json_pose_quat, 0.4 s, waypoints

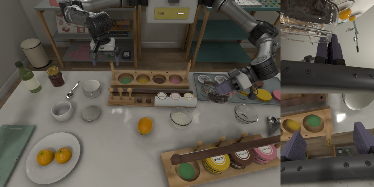R 518 -344 194, 0 0 -100, 0 -100 0, 94. L 651 150 145, 10 -79 -60, 87 -22 44, 5. Base. Camera 1133 -179 646, -68 -1 -74, -1 100 -1
{"right": {"position": [0.518, -0.344, 0.194], "rotation": [0.000, 1.000, 0.000, 0.000], "gripper": 0.094}, "left": {"position": [0.651, 0.150, 0.145], "rotation": [0.406, 0.760, 0.472, -0.184], "gripper": 0.005}, "base": [0.000, 0.000, 0.000]}

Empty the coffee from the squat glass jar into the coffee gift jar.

{"left": {"position": [0.612, 0.140, 0.173], "rotation": [0.440, 0.817, 0.342, -0.147], "gripper": 0.000}}
